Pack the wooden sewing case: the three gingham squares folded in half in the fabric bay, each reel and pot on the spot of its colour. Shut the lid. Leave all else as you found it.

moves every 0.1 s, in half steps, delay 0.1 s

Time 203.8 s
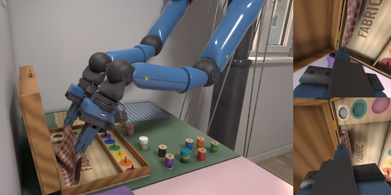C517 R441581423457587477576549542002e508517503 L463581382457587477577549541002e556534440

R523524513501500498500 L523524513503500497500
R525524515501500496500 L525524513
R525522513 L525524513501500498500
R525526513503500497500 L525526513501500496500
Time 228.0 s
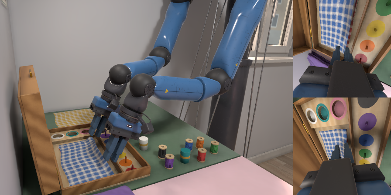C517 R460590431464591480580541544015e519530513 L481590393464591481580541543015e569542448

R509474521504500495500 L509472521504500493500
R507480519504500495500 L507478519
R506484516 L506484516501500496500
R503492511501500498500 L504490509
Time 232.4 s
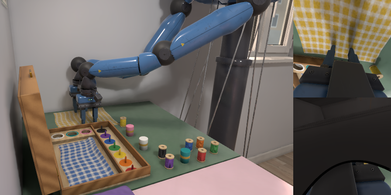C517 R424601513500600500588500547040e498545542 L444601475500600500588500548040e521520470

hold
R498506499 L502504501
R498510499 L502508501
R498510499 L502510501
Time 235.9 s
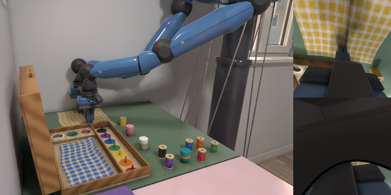C517 R424603513500600500588500547004e498545542 L445603476500600500588500548002e520519471

hold
hold
hold
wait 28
R498494499 L499496498
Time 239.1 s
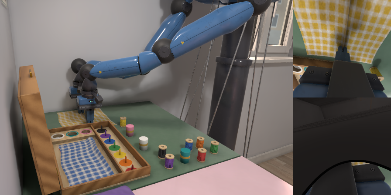C517 R424603513499600500588500547004e498545542 L445603476500600500588500548002e520519471

R498480499 L499482498
R498462499500500500495 L498462499500502500495
R500448500 L500448500
R500440500 L502442501
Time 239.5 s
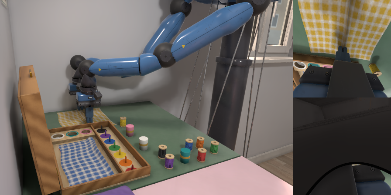C517 R423596513500600500588500547003e498545542 L444596475500600500588500547002e523523470

R500440500498498501500 L500440500498500501500
R499440498496498507500 L499442498496500507500
R499440498492500512500 L497442497492500512500
R499440498491500516500 L497440497491500516500
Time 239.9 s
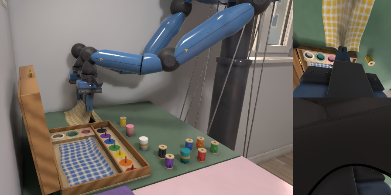C517 R423583512494600496588507548002e498545542 L444583475494600497588507547002e527528471

R497440497491500516500 L497438497491500516500
R496442493491500518500 L496440493489500518500
R494442490490500520500 L493442488488500520500
R496448486489500518500 L494448486490500520500
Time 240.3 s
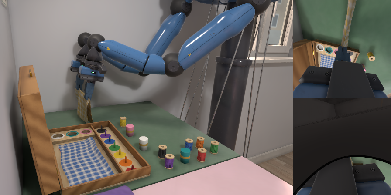C517 R422569511480597489585523547002e501547543 L443569473480597489586522546002e531533472

R496456484491500516500 L494456484491500516500
R496466486494500513500 L494468486492500512500
R496476491495500509500 L497476489495500509500
R497488495 L499488496
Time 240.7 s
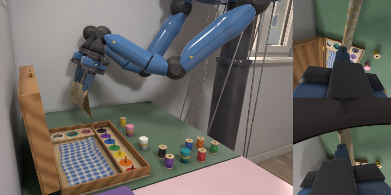C517 R421561508471594484583533545002e502547543 L442562470470594484583533544002e533535472

hold
R500500500 L498500499
hold
hold
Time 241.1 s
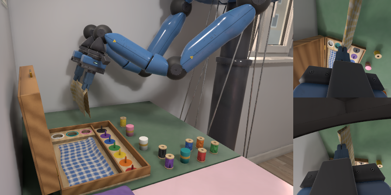C517 R421561508470594484583534545002e502547543 L441561470470594484583534545002e533535472

hold
hold
hold
hold
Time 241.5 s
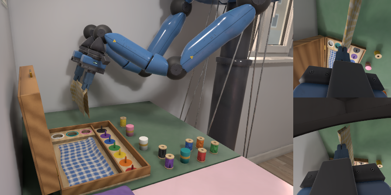C517 R421561508470594484583534545002e502547543 L441561470470594484583534545002e533535472

hold
hold
hold
hold
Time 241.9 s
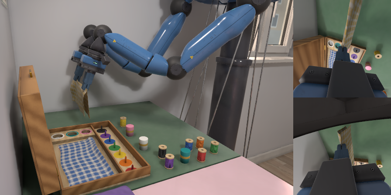C517 R421561508470594484583534545002e502547543 L441561470470594484583534545002e533535472

hold
hold
R506498485 L506498485498500501500
R514496466498500501500 L514496466
R519492447499500504500 L520494450499498502500
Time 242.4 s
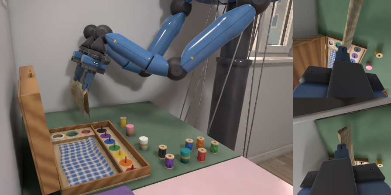C517 R422561504470594483583534545002e502547542 L443561467470594483583535544002e535536470

R524492436499500504500 L524490436499498504500
R526492430497500503500 L526492428
R526492428497500503500 L525492426497500503500
R525494426 L525494426497500503500
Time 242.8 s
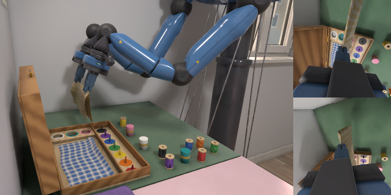C517 R428559489467593482582537544002e505547536 L448559452467593482582537544002e539540464

R523496425497500503500 L525494426497500503500
R523496425496500505500 L523496425497500503500
R525498426 L523498425
R524498424497500503500 L524500424497500503500
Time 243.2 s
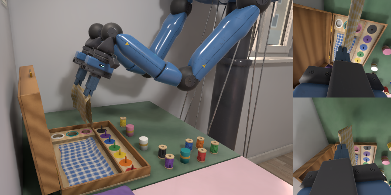C517 R433559473465592481581540544002e506545528 L454559435465592481581540544002e543543457

R524498424497500503500 L524500424
R522498423499500504500 L522500423497498503500
R522500423499500504500 L522500423497498503500
R520500422496500505500 L520500422497500503500
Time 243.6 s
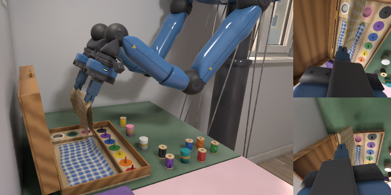C517 R438559456463591480580542543002e508542520 L459559418463591479580542543002e547544451

R517500424 L517500424498500506500
R513500425497500503500 L515500425498500506500
R509500424496500505500 L511500424497500503500
R506502421496500505500 L504502418497500503500
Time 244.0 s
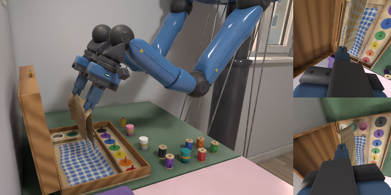C517 R441559439460589479579545542002e508536511 L462559401460589478578545543002e549544444

R501504415496500505500 L499504415496500505500
R490508418496498505500 L492508419496500505500
R481512426496498505500 L481512426496500505500
R471518448 L471518448496500505500
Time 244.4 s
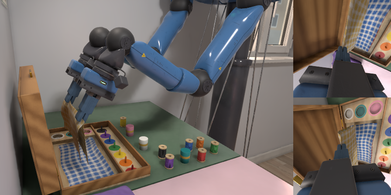C517 R439561421457587477577549541002e507526500 L460561383457587476577549541002e548540436

R465522469497500503500 L467522470
R469522485 L471522486
R477520492 L477520492
R487520496 L488518497
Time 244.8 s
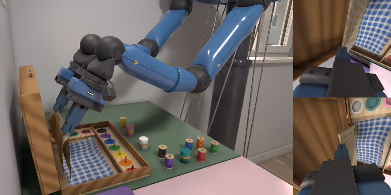C517 R433566416456586476576550541002e503519496 L454566378456586476576550541002e545537433

R496520501 L498520499
R499522502 L502524501
R503526503 L504526501
R510524507 L510524507
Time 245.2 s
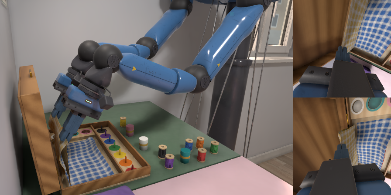C517 R433571416456586476576550541002e503519497 L453571378456586476576550541002e545538434

R520522510 L520522512
R527520514 L527520514
R531520517 L531518515
R529522516501500498500 L529520516502500499500
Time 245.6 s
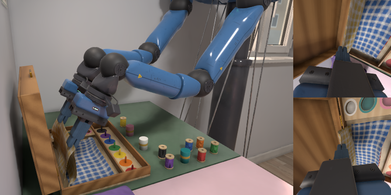C517 R438576418456586476576550541002e507526500 L459576381456586475576551541002e551543437

R525522513503500497500 L525524515
R523524513 L523524513501500496500
R523526513501500498500 L523526513
R525526513501500498500 L523526513501500498500
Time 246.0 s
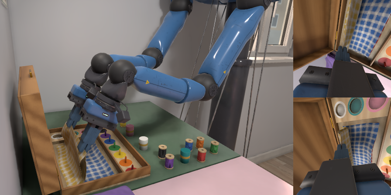C517 R443582421457587477577548541002e510531503 L464582384458588477577548542002e555546440

R525524513501500496500 L525524513502500499500
R525524513 L525524513503500497500
R523524513503500497500 L523524513
R523526513 L523526513501500496500
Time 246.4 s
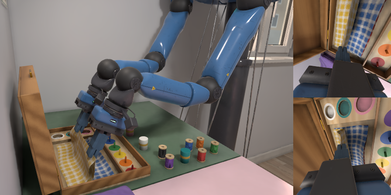C517 R449587424459589478578546542002e513535506 L470587387459589478578546542002e560549442

R523526513501500496500 L523526513
R525526513501500496500 L525526513501500496500
R525524513 L523524513
R521522512502500499500 L521522512502500499500
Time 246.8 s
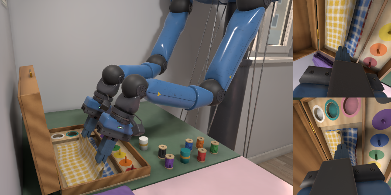C517 R453592427462590479579544543002e515538508 L474592389461590478579544543002e563551444

R518518509 L520518510502500499500
R514512508501500498500 L514514508
R509508505 L509508505501500498500
R505506504 L505504504
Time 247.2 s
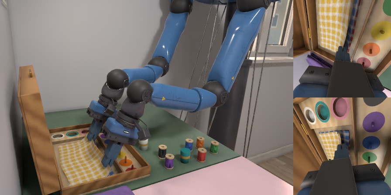C517 R457596429462590480580543543002e518541511 L478596391462590479579543543002e567553447

hold
hold
L500498500
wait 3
R500498500500500500513 L500500500500500500513
hold
hold
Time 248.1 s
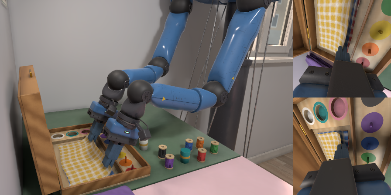C517 R457597429463590480580543543002e518541511 L478596391463590480580543543002e567553447

hold
hold
hold
hold
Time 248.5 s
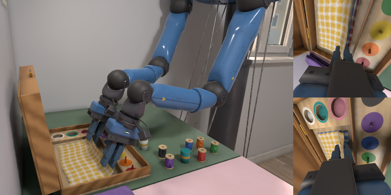C517 R457596429463590480580543543015e518541511 L478596391463590480580543543015e567553447

hold
L502498501
R503490503 L501490502
R505482504 L503482503
R509474505501500498500 L509474507
R514468508503500497500 L514470508501500498500
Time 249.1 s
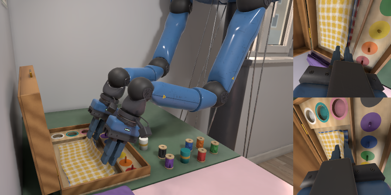C517 R459593430463591480580542543015e518541512 L479593392463590480580543543015e567553447

R520466510503500497500 L518468509503500497500
R521468512503500497500 L520468510504500495500
R523472513502500494500 L523472508502500494500
R522478510 L523476508501500496500
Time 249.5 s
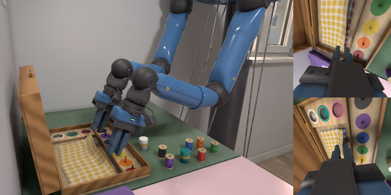C517 R462587432465592481581540544015e520543513 L483587394465592481581540544015e568554447

R516484509502500499500 L521482508503500497500
R512488508502500499500 L515488506
R507494504
L502500501
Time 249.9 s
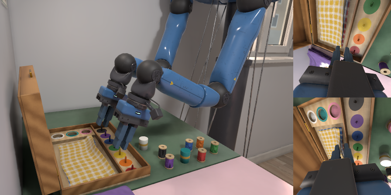C517 R466583434467593482581538544015e521544514 L487583396467593482581538544015e569554448

R500500500
hold
R502500501500500500535 L502500501500498500535
R506498502502494501500 L510498501502494501500
R512498501503488503500 L521498500504490501500
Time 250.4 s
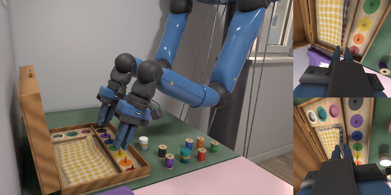C517 R466583434467593482581537546016e521544514 L488584396467593482580537546019e570554448

R518498503507484504500 L530496498505482504500
R524496505509478505500 L535496500507478504500
R526496503509476507500 L541496501509476505500
R526498503509474507500 L544498500509474505500
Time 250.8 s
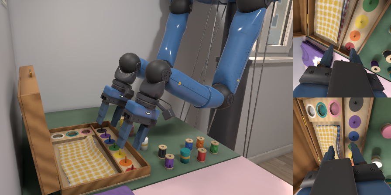C517 R471583434466592482571537560050e524546516 L495583395467593482571537560050e575556450

R526498503509474507500 L544498500509474505500
R527498501509474507500 L541498501509474505500
R529498502509474505500 L539498503509474505500
R526498503509474505500 L539498503509474505500
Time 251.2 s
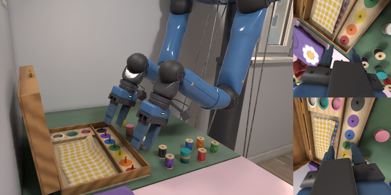C517 R477583435466592482555536575050e527547518 L504583396467593482556535575050e581558453

R527500501509474507500 L539498503509474505500
R527500499510474507500 L538500504509474505500
R525498501510474507500 L538500506509474505500
R525498501509474507500 L537500508509474505500
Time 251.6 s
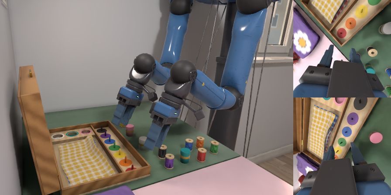C517 R482582435465592481539533586050e529548519 L512582396467593482540531586050e585559456

R525500501509474505500 L535500510509474505500
R525500499509474505500 L533500509509474505500
R528500497509476507500 L532500511511474505500
R530500498510476509500 L532500511511474505500
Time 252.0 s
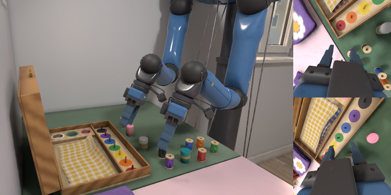C517 R489582435464591481518527595050e532550520 L520582399467593482518525595050e592560461

R530502498510474507500 L534500512509474505500
R530504498510474507500 L532500511509474505500
R532506497510474507500 L532502513509474505500
R533506495509474507500 L532502513509474505500
